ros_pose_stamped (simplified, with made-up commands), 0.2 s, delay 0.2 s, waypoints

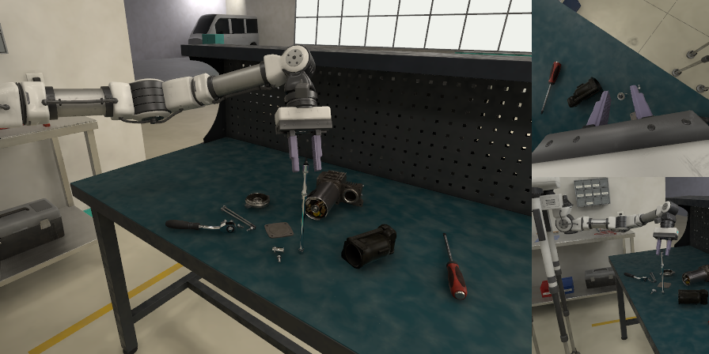R 694 -477 219, -34 -37 -86, -74 67 1, 36. Camera 124 -827 478, 72 58 -40, 63 -78 1
pose: {position: {x: 0.6936, y: -0.4771, z: 0.2190}, orientation: {x: 0.394, y: -0.881, z: 0.103, w: 0.240}}
gripper: {position: 0.0357}

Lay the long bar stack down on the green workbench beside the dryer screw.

pose: {position: {x: 0.6937, y: -0.4771, z: 0.2091}, orientation: {x: 0.390, y: -0.873, z: 0.117, w: 0.268}}
